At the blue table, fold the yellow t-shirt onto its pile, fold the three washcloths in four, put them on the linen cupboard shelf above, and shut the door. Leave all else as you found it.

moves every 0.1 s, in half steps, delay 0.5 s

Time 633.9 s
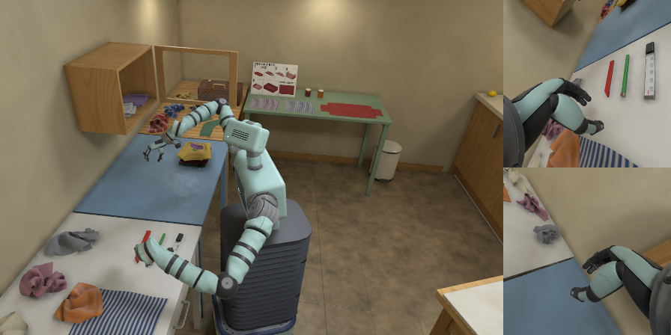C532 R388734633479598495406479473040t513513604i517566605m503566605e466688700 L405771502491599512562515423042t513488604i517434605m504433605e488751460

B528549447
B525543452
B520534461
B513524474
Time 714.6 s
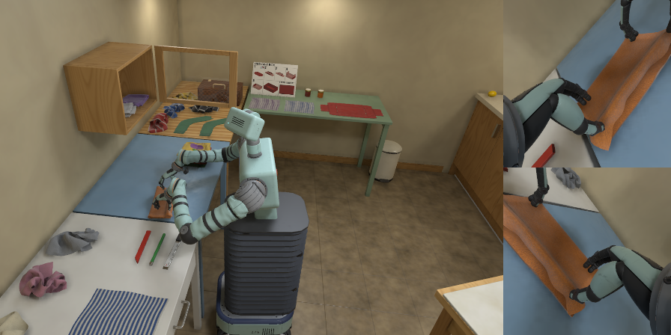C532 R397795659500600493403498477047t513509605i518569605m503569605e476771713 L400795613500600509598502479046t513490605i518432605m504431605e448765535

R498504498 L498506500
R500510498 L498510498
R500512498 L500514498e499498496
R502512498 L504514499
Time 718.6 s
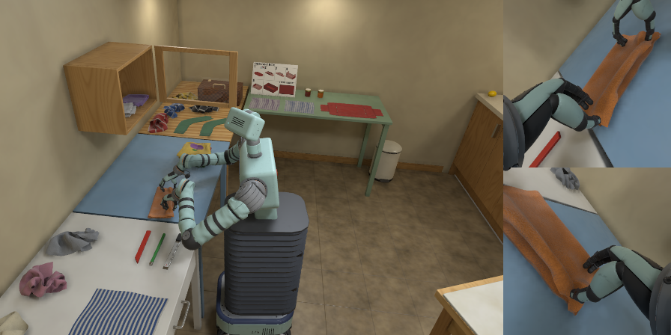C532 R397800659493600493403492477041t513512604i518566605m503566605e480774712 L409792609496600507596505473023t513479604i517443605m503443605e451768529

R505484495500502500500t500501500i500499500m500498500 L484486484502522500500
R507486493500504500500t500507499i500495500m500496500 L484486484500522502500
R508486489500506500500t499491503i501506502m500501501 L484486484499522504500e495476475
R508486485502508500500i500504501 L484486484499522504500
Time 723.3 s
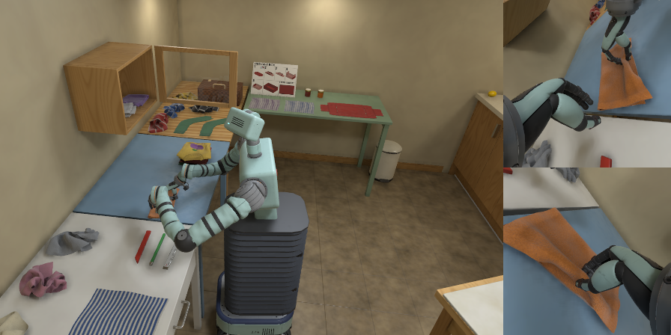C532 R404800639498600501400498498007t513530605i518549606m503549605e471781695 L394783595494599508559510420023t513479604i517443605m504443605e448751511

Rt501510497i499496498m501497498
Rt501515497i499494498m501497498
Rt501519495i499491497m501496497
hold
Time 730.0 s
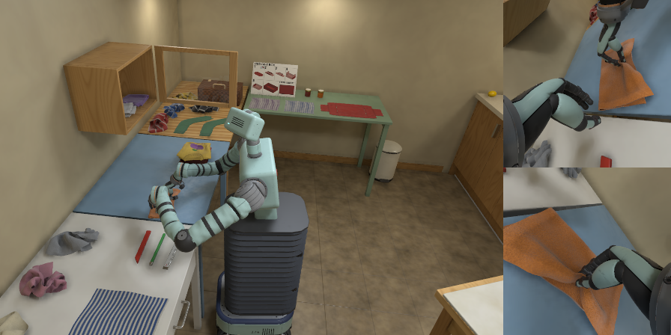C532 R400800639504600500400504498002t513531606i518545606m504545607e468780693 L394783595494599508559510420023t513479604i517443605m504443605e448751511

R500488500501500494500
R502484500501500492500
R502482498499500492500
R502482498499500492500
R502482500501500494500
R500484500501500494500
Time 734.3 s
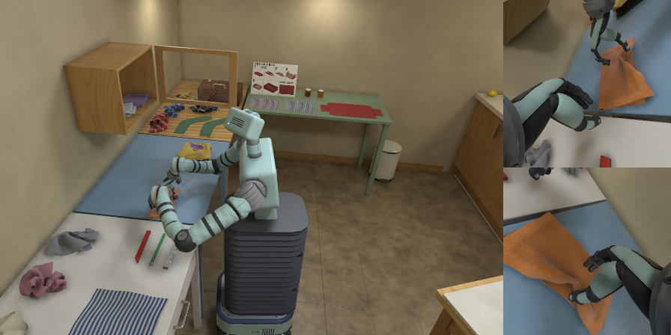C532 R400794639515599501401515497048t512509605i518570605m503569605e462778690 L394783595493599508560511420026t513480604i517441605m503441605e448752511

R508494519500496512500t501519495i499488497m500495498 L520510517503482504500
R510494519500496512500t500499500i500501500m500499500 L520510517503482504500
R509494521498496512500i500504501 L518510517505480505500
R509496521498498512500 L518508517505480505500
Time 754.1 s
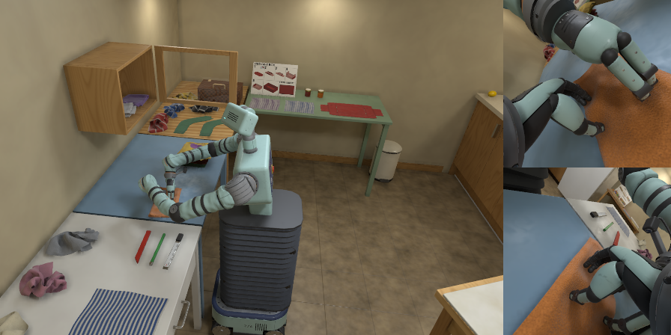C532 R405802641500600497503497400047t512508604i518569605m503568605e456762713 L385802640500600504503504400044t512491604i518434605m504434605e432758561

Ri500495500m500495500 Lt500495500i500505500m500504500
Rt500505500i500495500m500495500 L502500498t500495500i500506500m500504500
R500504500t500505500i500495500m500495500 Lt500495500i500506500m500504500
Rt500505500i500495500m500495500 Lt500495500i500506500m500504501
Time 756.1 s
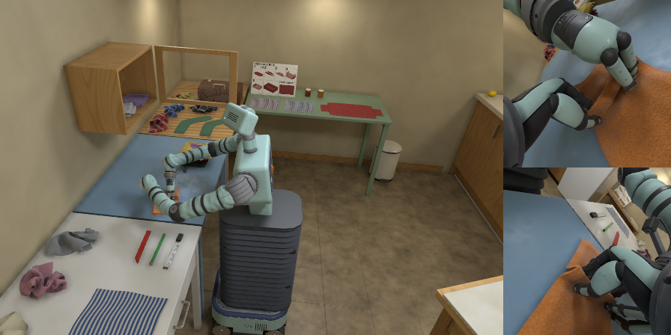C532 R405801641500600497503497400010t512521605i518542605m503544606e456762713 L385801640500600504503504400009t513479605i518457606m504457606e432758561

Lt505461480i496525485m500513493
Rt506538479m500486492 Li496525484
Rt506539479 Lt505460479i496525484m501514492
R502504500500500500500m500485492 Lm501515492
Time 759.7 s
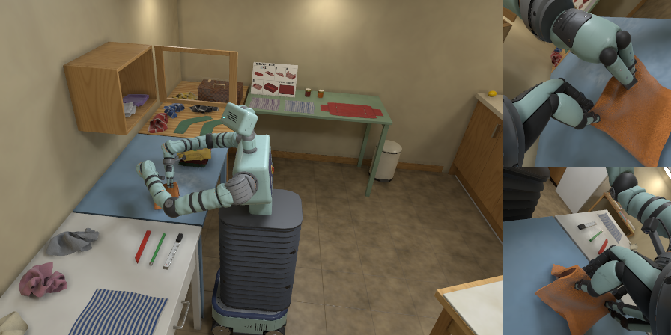C532 R405779641500600498503498400004t512525604i518541605m504543606e451749717 L385779641500600504503504400002t513476605i518461605m503461606e427748558

R501480536508500499500 L501480536506500501500
R501486538t506540479 L501486538506500501500
R501492536504500501500i496475484 L501492536
R502500531m501485491 L502498529
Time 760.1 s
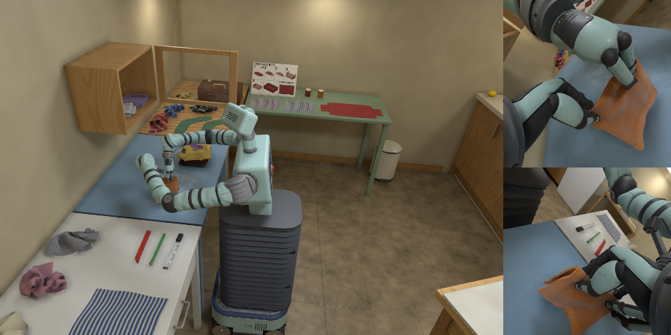C532 R405771644500600501503501400004t512525604i518541605m504543606e450743719 L385771644500600506503506400002t513476605i518461605m503461606e425744561

R503504525500500500500 L501502522
R502502514 L500502514
R503500506t506541478m502485492 L501500506
L502498500
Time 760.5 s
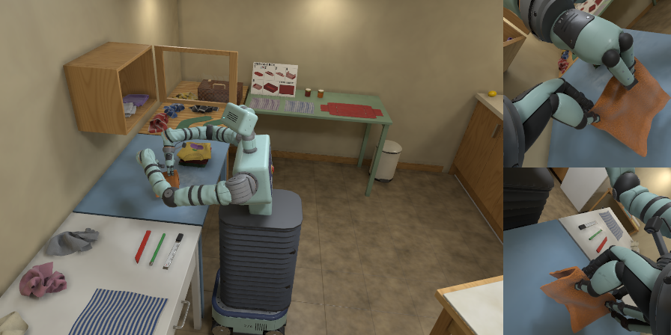C532 R405767652500600505503505400004t512525605i518540605m504542605e452738723 L385767652501600509502509400002t513475605i518461605m503461606e425741567

R502498498
Rm502485491
hold
hold
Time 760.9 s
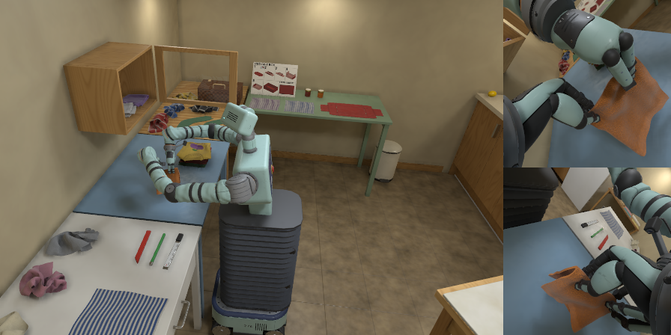C532 R405768658500600505503505400004t512525605i518540605m503542605e454738726 L385768658500600510502510400002t513475605i518461605m503460606e426740573

hold
hold
hold
hold
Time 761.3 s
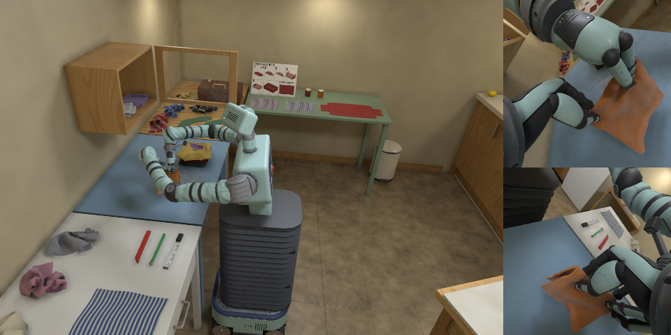C532 R405768658500600505503505400003t512525605i518540605m503542606e454738726 L385768658500600510502510401002t513475605i518461605m503460606e426740573

hold
hold
hold
hold
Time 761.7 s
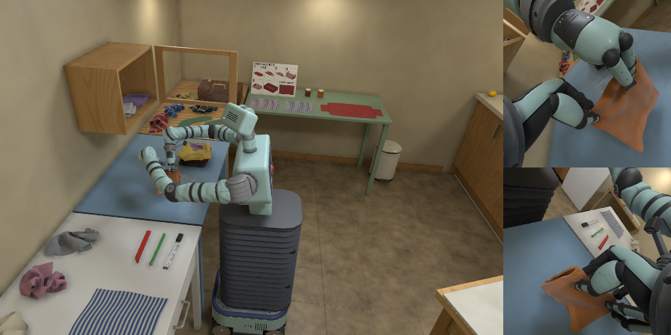C532 R405768658500600505503505400003t512525605i518540605m503542606e454738726 L385768658500600510502510401002t513475605i518461605m503460606e426740573

hold
hold
hold
hold
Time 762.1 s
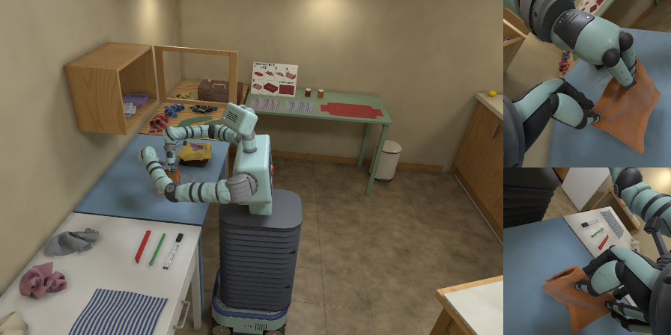C532 R405768658500600505503505400003t512525605i518540605m503542606e454738726 L385768658500600510502510401002t513475605i518460605m503460606e426740573

hold
hold
hold
hold
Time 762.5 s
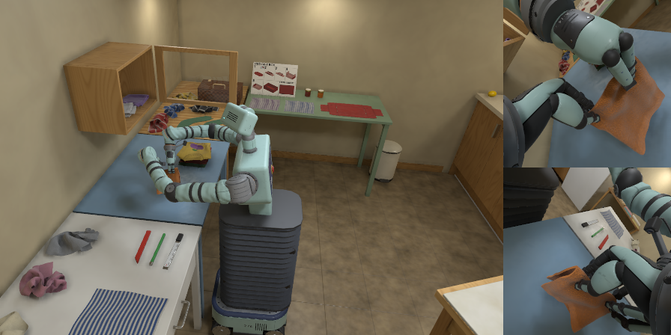C532 R405768658500600505503505400003t512525605i518540605m503542606e454738726 L385768658500600510502510401002t513475605i518460605m503460606e426740573

Ri496474484
hold
hold
hold
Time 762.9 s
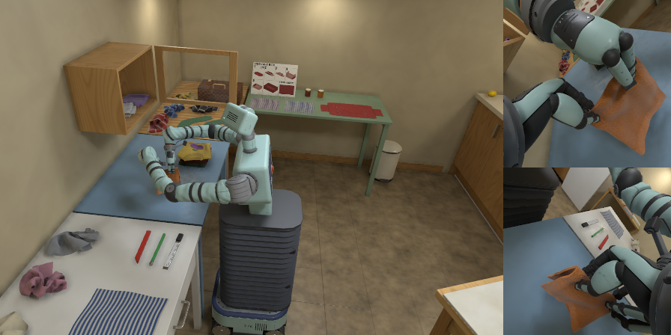C532 R405768658500600505503505400003t512525605i518541605m503542606e454738726 L385768658500600510502510401002t513475605i518460605m503460606e426740573

hold
hold
hold
hold
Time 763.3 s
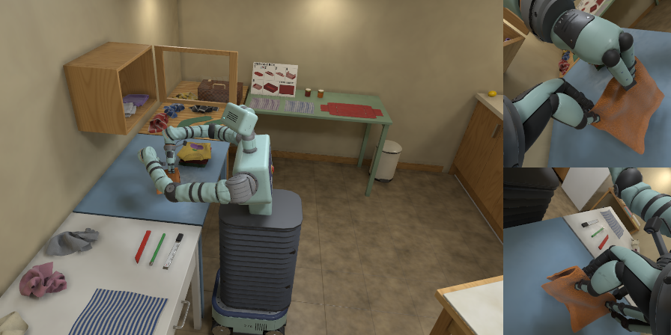C532 R405768658500600505503505400003t512525605i518540605m503542606e454738726 L385768658500600510502510401002t513475605i518460605m503460606e426740573

hold
L503496496502500500500
R502496498502500500500 L502496498504500501500
R502496498504500501500 L502496498504500501500
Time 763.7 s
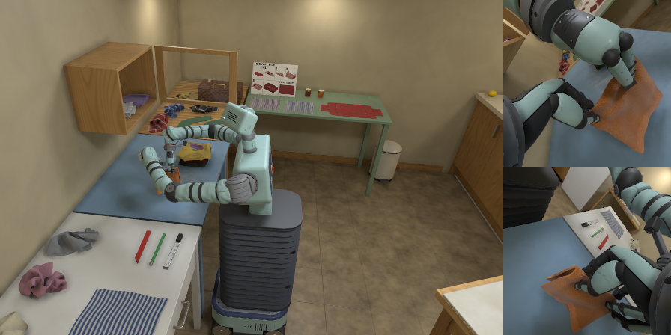C532 R405768658500600505503505400003t512525605i518540605m503542606e454738726 L385768658500600510502510401002t513475605i518460605m503460606e426740573

R502498498506500501500 L503496496506498501500
R504498499510500499500 L503498496508498501500
R504498497510500499500 L503498496510500501500
R503498496512500502500 L503498496512500502500
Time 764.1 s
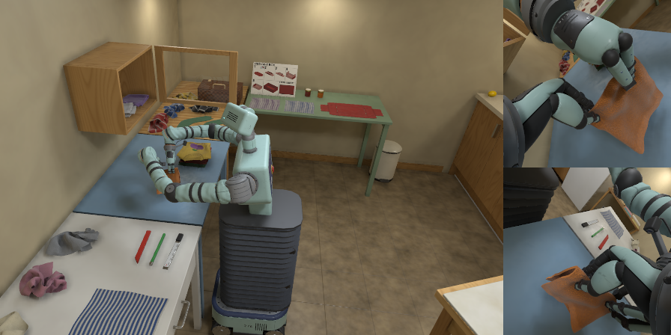C532 R405768658500600505503505400003t512525605i518540605m503542606e454738726 L385768658500599511502511401002t513475605i518460605m503460606e426740573

R503498496512500502500 L503500496512500502500
R503498496512502500500 L503500496512500500500
R503502496512502500500 L503500496512500500500
R503504494510500501500 L503506492510500501500
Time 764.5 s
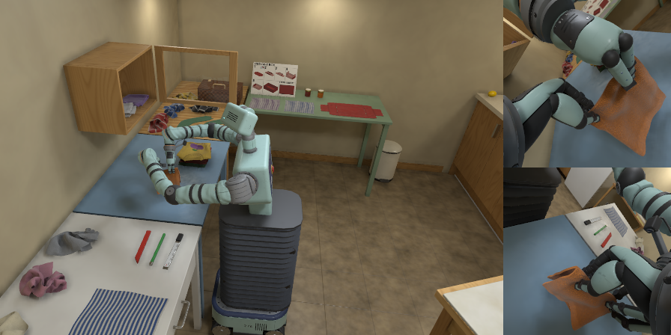C532 R405768658500599511503511401003t512525605i518540605m503542606e453737725 L385768658500599515503515401002t513475605i518460605m503460606e426742572

R504510488510498501500 L504510486510500501500
R503514480510500499500 L503516480512500502500
R503518474508500499500 L501520474510500501500
R504516472506500501500 L504514472508500499500
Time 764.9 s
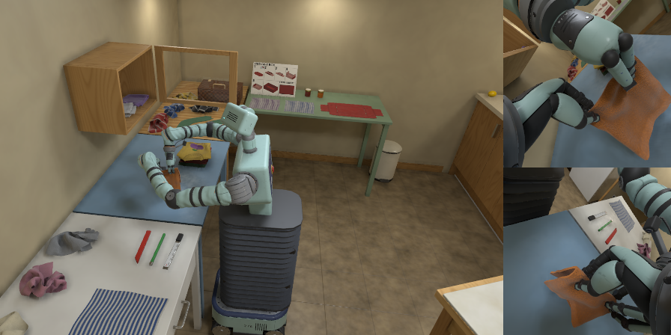C532 R405769658500598520502520402003t512525605i518540605m503542606e451735724 L385769658499597524503524403002t513475605i518460605m503460606e427746569

R504510472506500501500 L504510472506500499500
R503506474 L504506472504500501500
R503504474502500500500i496475484 L504504472504500501500
R504502472502500500500 L504504472
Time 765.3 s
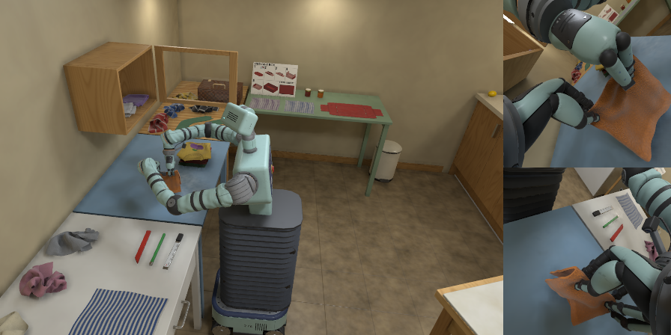C532 R405772656500596527503527404003t512524605i518540605m503541606e449734721 L385772656498595531503531405002t513475605i518460605m503460606e429751565

R504502470502500500500e485512474 L502504472502500500500
R504502472502500500500 L502502472502500500500
R503500474504500501500 L504502472502500500500
R503498474 L503498474502500500500
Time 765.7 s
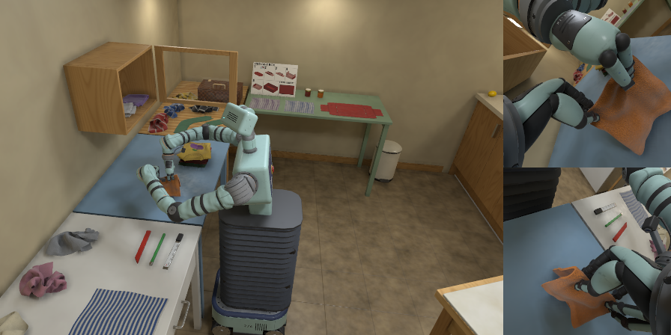C532 R405775650500595530503530405003t512524605i518540605m503541605e446736717 L385775650498594535503535406002t513474605i518460605m503460607e431756559

R503498480 L503498480
R502498486 L502498486
R503498492 L503496492
L503496496502500500500
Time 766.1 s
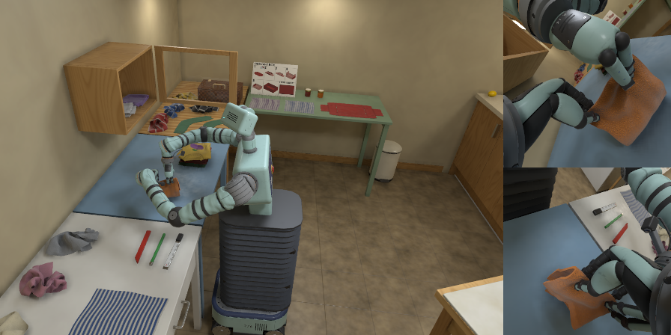C532 R405776644500595531503531405003t512524605i518540605m503541605e443737712 L385776644498593537503537407002t513474605i518460605m503460607e432759554

R502496498
hold
hold
hold
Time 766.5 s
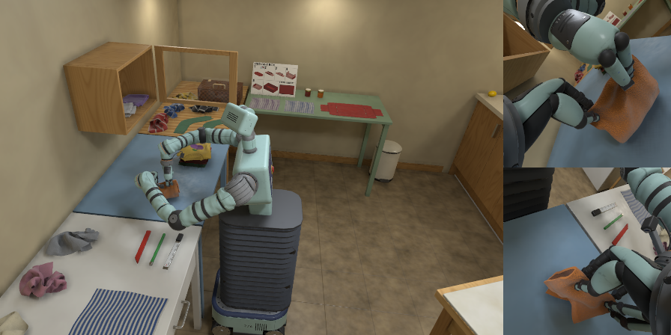C532 R405777640500595532503532405003t512524605i518540605m503541605e441737709 L386777640498593537503537407002t513474605i518460605m503460607e433760551

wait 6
R502498498 L503498496
R503500494 L503500494
R504502488 L502502488
R504504484502500502500 L502504484
R503506480 L503506478502500500500
R503510476502500500500 L501508474
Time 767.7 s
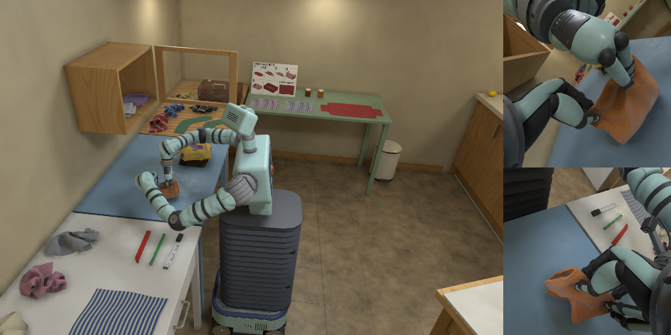C532 R405776640500595532503532405003t512524605i518540605m503541605e441737709 L386777640498593538503538408002t513474605i518460605m503460607e433761550

R504512472 L501510474502500498500
R504512472502500500500 L504512472502500498500
R503512474 L504512472502500500500
R503512474 L503514474502500500500
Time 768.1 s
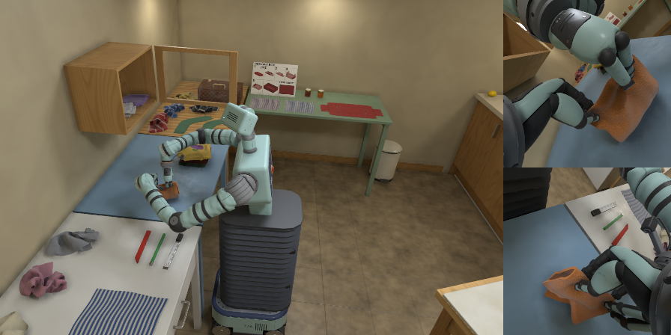C532 R405778637499595533502533405003t512524605i518540605m503541605e440738707 L386778637498592538503538408002t513474605i518460605m503460607e434762549

R503514474502500500500 L503514476502502500500
R503516476 L503516476
R503516476 L501516476502500500500
R503516478502500502500 L503516476
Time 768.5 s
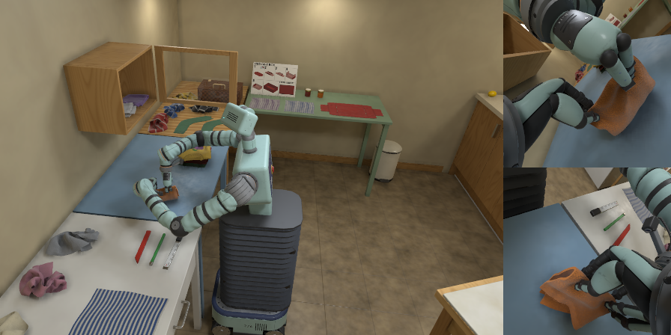C532 R405781632499594534502534406003t512524605i518539605m503541605e438739702 L386781632499592540503540408002t513474605i518460605m503460607e436764545

R503518478 L503516476
R503518478 L503518478
R503518478 L503518478502500500500
R503518478 L503518478
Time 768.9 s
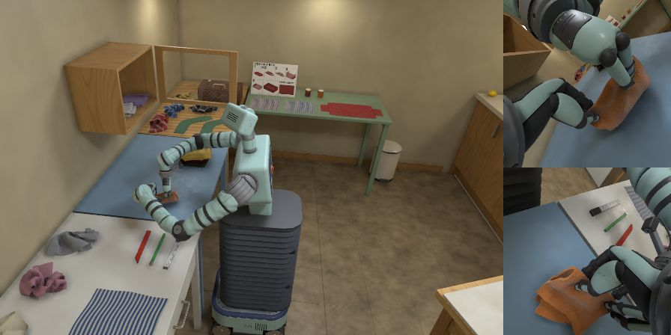C532 R406785626499594535502535406003t512524605i518539605m503541605e437741697 L386785626499591541502541409002t513474605i518460605m503460607e439767541

R503518478502500500500 L503518476
R503518478 L503518478502500500500
R503516478 L503518478
R505516480 L503516480
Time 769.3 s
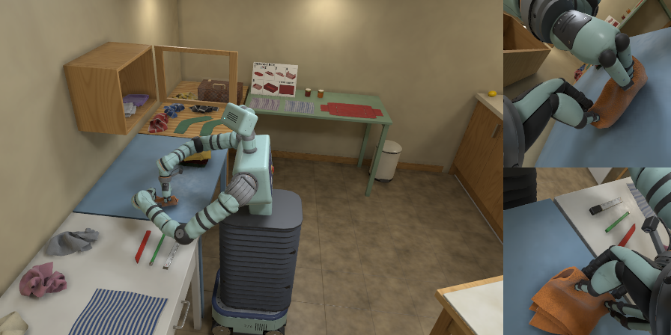C532 R406790621499593535502536407003t512524605i518539605m503541605e436744693 L386789621499591541502541409002t513474605i518460605m503460607e441769538

R504514484 L502514484502500500500
R504510488 L502510488
R503506492 L503504492
R503502496 L503502494
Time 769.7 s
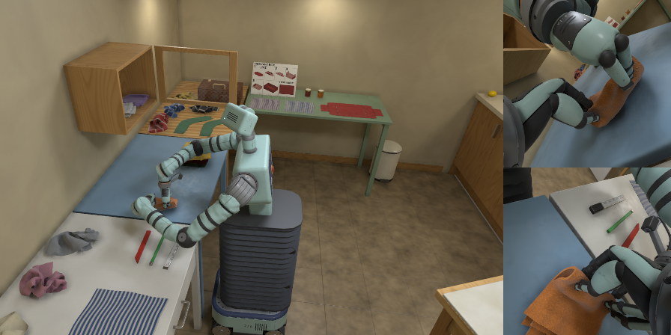C532 R406794616499593536502536407003t512524605i518539605m503541605e436746688 L386794616499590543502543410002t513474604i518460605m503460607e444771536

hold
hold
hold
hold
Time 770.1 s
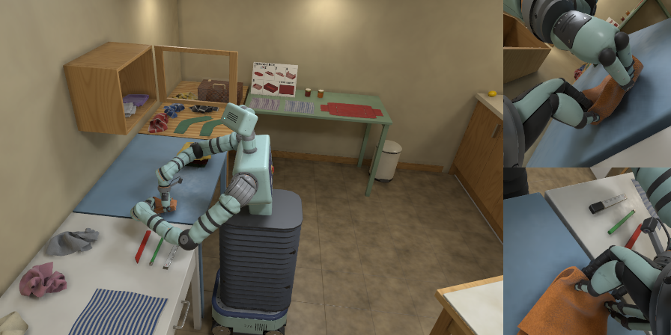C532 R406798613499593536502536407003t512524605i518539605m503541605e436748684 L386797613499590544502544410002t513474604i518460605m503460607e446773534

hold
R502498502 L502498502
hold
R502496502
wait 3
R502496500t506542479i496476485 L502494500t505461480m502515490
R502494500t504531487i498487492m501495496 Lt503471488i498515492m501506495
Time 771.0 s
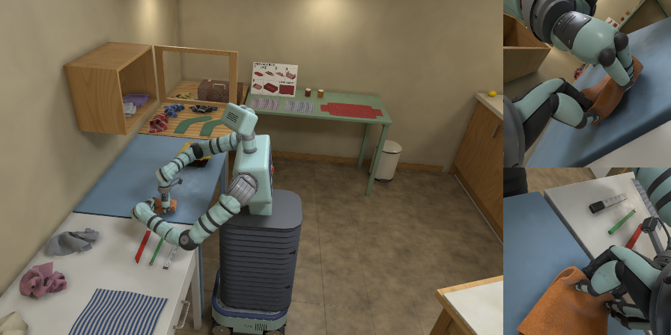C532 R406798613499593536502536407003t512524605i518539605m503541605e436749683 L386798612499590544502544410002t513474605i518460605m503460607e446773534

R502492500t502508497i500510501m500512500 L500492500t500494498i500491501m500485501
R502490500t501489500i500526502m500523500 L500490498t499513500i500478501m500480499
R502490498t501485500i499524500m500521500 L502490498t499517500i500478500m501478498
R502492498t501483500i499520498m500516499 L502492500t499517500i500480498m501483498
Rt500493499i500507498m500506499 Lt500507500i500491499m500492499
R502496502i500501500 Lt500501500i500497500m500498500
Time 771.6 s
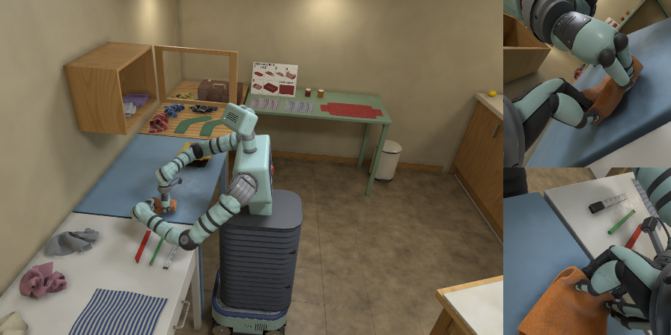C532 R406798612499593536502536407004t512525605i518540605m503542606e436749683 L386798612499590544502544410002t513474605i518459605m503459607e446773534

Rt500501500
Li500501500
hold
L504496501
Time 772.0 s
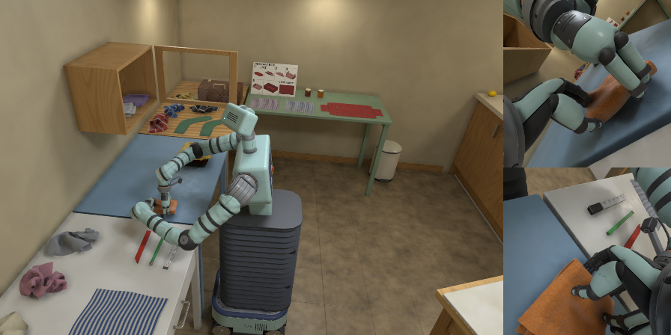C532 R406796612499593536502536407040t513513605i517566605m504565605e435748683 L386796612499590544502544410039t512487604i518436606m504435605e446773533

hold
hold
hold
R502492500t500505500i500495500m500496501 L502492500
R502486498 L500486498
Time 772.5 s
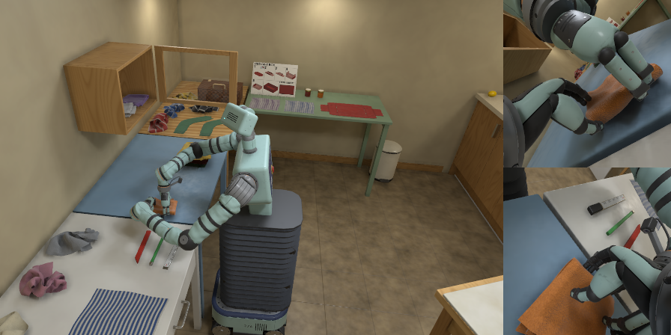C532 R406796612499593536502536407043t513512604i517567605m504567605e435748683 L386796612499590544502544410042t512488604i518433605m504433605e446773533

R501478496m500495500 L501476494
R501472494t500508499i500494499m500497499 L501468490
R501470492t500501500i500499500m500498500 L500460486
R501470492498500500500 L498456482496498499500
R501476496496500499500 L497454479490496499500
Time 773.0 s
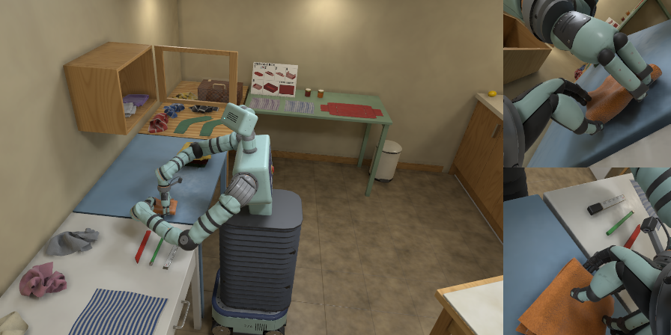C532 R406796612499593536502536407041t513513604i517566606m504566605e435747683 L386796612499590544502544410042t512488604i518433605m504433605e446772533

R498480500494500499500 L495454477486494498500
R494484499492500499500 L493456477484494498500
R494486501492500499500 L494458473484494498500
R494488501494500499500 L494464469486492498500
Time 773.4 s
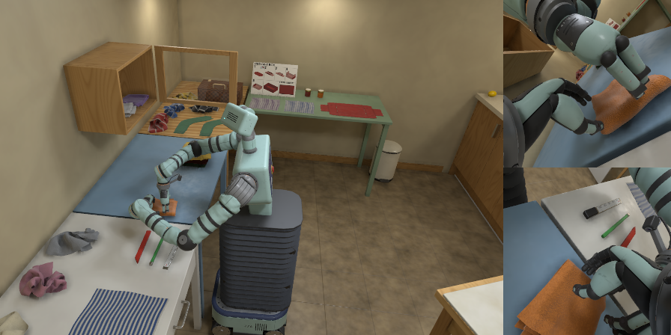C532 R406791611499593536502536407029t513519604i517560605m504562605e434744682 L386790609499590544502544410042t512488604i518433605m504433605e445770530

R494490501494500501500 L496472469486490498500
R494490501494500501500 L497476465488488498500
R492492501496500499500 L497478463492488499500
R492492501496500499500 L497480459492486499500
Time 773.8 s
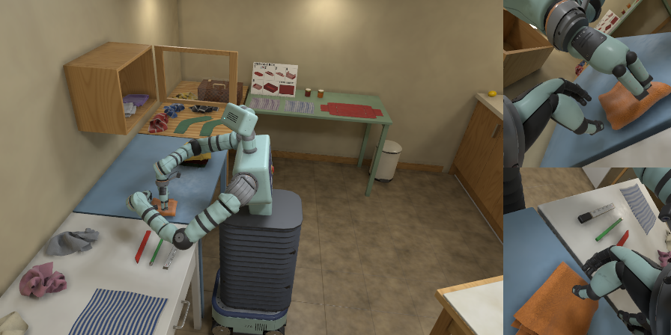C532 R405787610499595532502532405031t513517604i517561605m504561605e434743683 L384780604498594535507535407042t512488604i518433605m504433605e442763525

R492492503496500501500 L498482457492486499500
R492492503496500501500 L498486453492486499500
R492494503496500499500 L500488454492486497500
R492496503496500499500 L500490458492488497500
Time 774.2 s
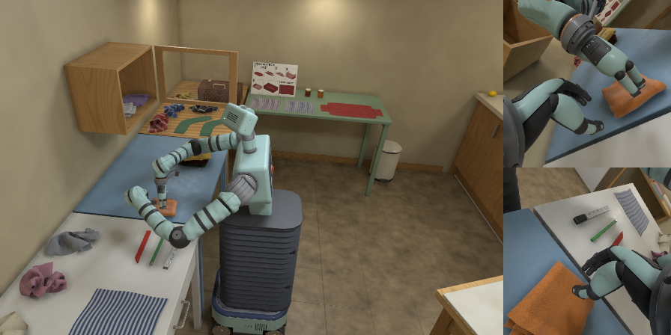C532 R403785610499596528502528404031t513517604i517561605m504561605e434743684 L383775596497597525514525404042t512488604i518433605m504433605e440756519

R494496503 L501492466494490499500
R496496503498500500500 L501496476496492499500
L502496486496496499500
R500496502 L503496494
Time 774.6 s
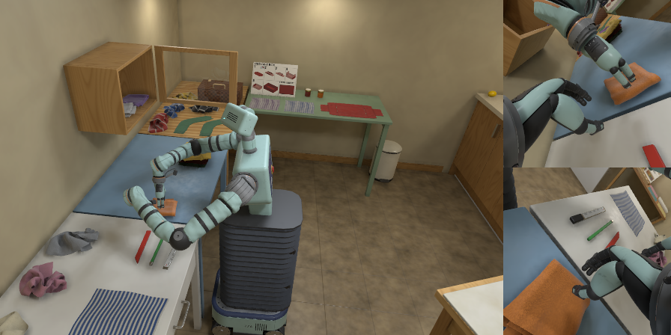C532 R400784610499597525503525403031t513517604i517561605m504561605e434743684 L382771586496598519525519405042t512488604i518433605m504433605e443751513

hold
hold
hold
R502502500
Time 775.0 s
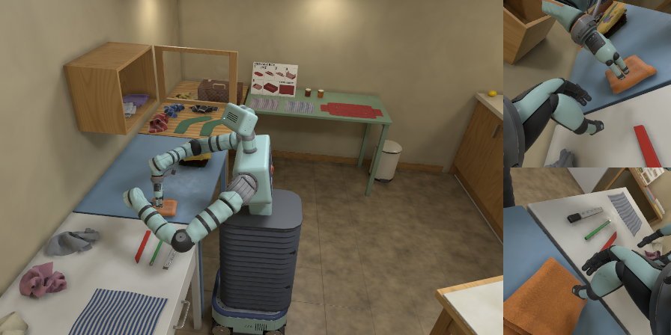C532 R398784610500597523503523403031t513517604i517561605m504561605e434743683 L381770578496599514533515407042t512488604i518433605m504433605e445749508

R503506496
R503514494500500502500
R501520492
R501522492
R503524494
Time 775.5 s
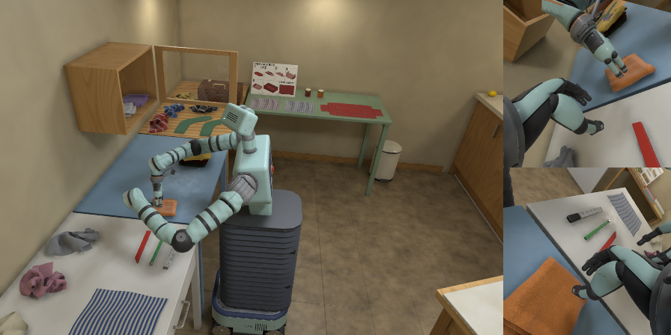C532 R398784610500597523503523403031t513517604i517561605m504561605e434743683 L381770577496599513533514407042t512488604i518433605m504433605e445748507

R503526496502500500500
R502526498
R502524500
R502524500500500502500
